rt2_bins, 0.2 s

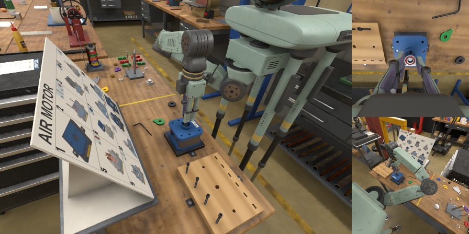R 522 87 124, 0 0 -100, -1 -100 0, 28. Base. Camera 812 504 524, -39 -66 -64, -89 46 7

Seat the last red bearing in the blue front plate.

0 128 128 126 128 128 128 254 128 128 128
